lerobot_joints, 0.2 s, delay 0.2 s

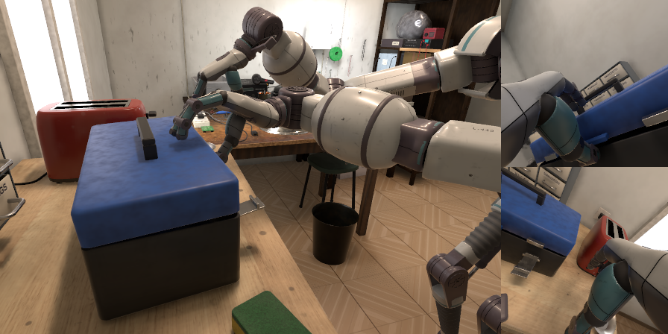R joints 93 35 -37 88 40 -89 31, 912 -269 171, 6 0 -100, 100 -6 6, 83, tips 22 -13 152, 21 127 153, 9 54 93. L joints 105 14 -81 80 -13 -90 87, 991 -4 169, 71 33 -62, -56 -27 -79, 85, tips 20 -5 153, 30 -110 154, 6 -110 155. Torso joints 410. Camera 1040 543 361, -25 -89 -39, -96 26 1
{"right_j1.pos": 93.0, "right_j2.pos": 35.2, "right_j3.pos": -36.9, "right_j4.pos": 87.9, "right_j5.pos": 39.8, "right_j6.pos": -89.2, "right_j7.pos": 30.9, "right_grip.pos": 70, "right_thumb_x.pos": 21.5, "right_thumb_y.pos": -12.6, "right_thumb_z.pos": 151.9, "right_index_x.pos": 21.3, "right_index_y.pos": 127.0, "right_index_z.pos": 153.4, "right_middle_x.pos": 8.6, "right_middle_y.pos": 54.4, "right_middle_z.pos": 92.8, "left_j1.pos": 105.4, "left_j2.pos": 14.0, "left_j3.pos": -81.0, "left_j4.pos": 79.8, "left_j5.pos": -13.1, "left_j6.pos": -89.9, "left_j7.pos": 87.5, "left_grip.pos": 71, "left_thumb_x.pos": 20.5, "left_thumb_y.pos": -5.0, "left_thumb_z.pos": 153.0, "left_index_x.pos": 29.6, "left_index_y.pos": -110.5, "left_index_z.pos": 154.4, "left_middle_x.pos": 5.9, "left_middle_y.pos": -110.3, "left_middle_z.pos": 154.5, "t1.pos": 410.1}

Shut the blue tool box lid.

{"right_j1.pos": 93.0, "right_j2.pos": 35.3, "right_j3.pos": -36.9, "right_j4.pos": 87.9, "right_j5.pos": 39.8, "right_j6.pos": -89.1, "right_j7.pos": 30.8, "right_grip.pos": 71, "right_thumb_x.pos": 20.9, "right_thumb_y.pos": -14.1, "right_thumb_z.pos": 152.3, "right_index_x.pos": 21.3, "right_index_y.pos": 129.5, "right_index_z.pos": 152.5, "right_middle_x.pos": 8.6, "right_middle_y.pos": 54.6, "right_middle_z.pos": 91.9, "left_j1.pos": 105.0, "left_j2.pos": 14.0, "left_j3.pos": -81.0, "left_j4.pos": 79.7, "left_j5.pos": -13.3, "left_j6.pos": -89.8, "left_j7.pos": 87.7, "left_grip.pos": 69, "left_thumb_x.pos": 21.3, "left_thumb_y.pos": -7.4, "left_thumb_z.pos": 153.2, "left_index_x.pos": 29.8, "left_index_y.pos": -110.8, "left_index_z.pos": 155.2, "left_middle_x.pos": 6.0, "left_middle_y.pos": -110.8, "left_middle_z.pos": 154.5, "t1.pos": 410.2}
